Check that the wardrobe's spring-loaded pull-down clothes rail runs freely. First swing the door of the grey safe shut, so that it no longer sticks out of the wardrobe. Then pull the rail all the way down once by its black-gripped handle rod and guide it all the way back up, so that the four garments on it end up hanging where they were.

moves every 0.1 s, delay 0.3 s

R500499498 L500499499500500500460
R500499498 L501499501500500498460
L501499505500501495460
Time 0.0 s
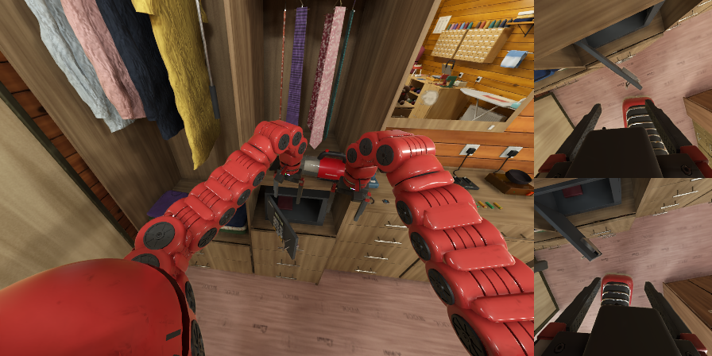C538 R565622353500600500591500460080e573559304 L520628377500600500591500460080e486566341

L501500511500502490460
Re499498502 L501501517501502486460e479511511
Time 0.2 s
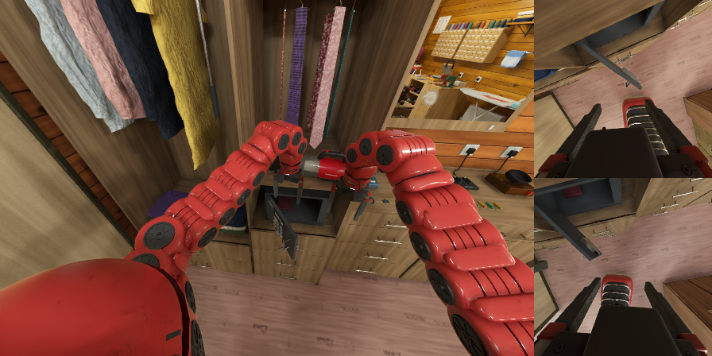C538 R565622353500600500591500460080e573559304 L520628377500600500592500460080e486566341

Re499498503 L500502520501502482460e472515512
L498501520501503480460
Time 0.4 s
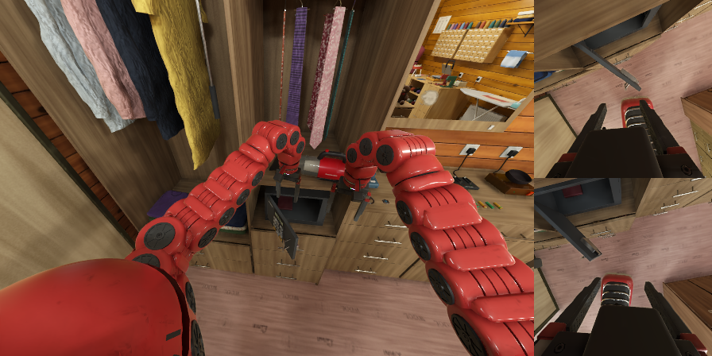C538 R565622353500600500591500460080e573559304 L520628379504600500591496459053e485566342

L495502518502504479500
L493504516503503479500
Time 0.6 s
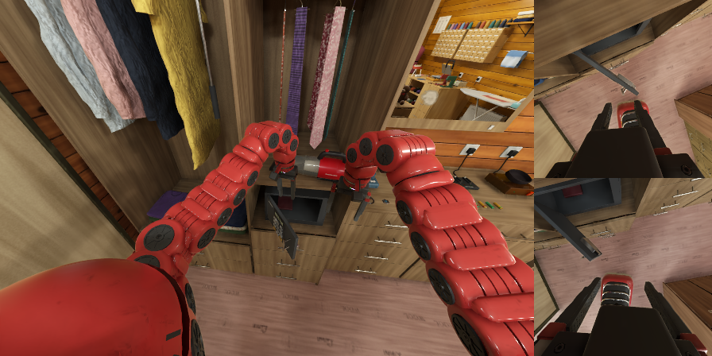C538 R565622353500600500591500460080e573559304 L520628382514599500590488458040e482568344

L491507513505503480500
L489512509507503480500
